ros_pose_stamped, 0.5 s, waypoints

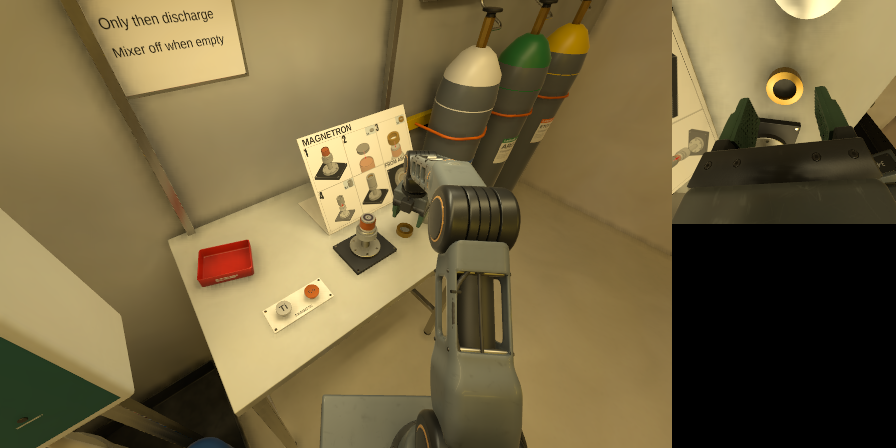R 637 -45 70, 7 -4 -100, -56 -83 0, 66. Base. Head 1 44. Camera 22 167 637, 71 1 -70, 1 -100 0
pose: {position: {x: 0.6369, y: -0.0450, z: 0.0696}, orientation: {x: 0.955, y: -0.295, z: 0.040, w: 0.010}}
gripper: {position: 0.0661}
base: {forward: 0.0000, left: 0.0000, turn_left: 0.000}
head: {pan: 0.010, tilt: 0.776}

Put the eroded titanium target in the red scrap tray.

pose: {position: {x: 0.6240, y: -0.0199, z: 0.1718}, orientation: {x: 0.940, y: -0.266, z: 0.207, w: 0.056}}
gripper: {position: 0.0562}
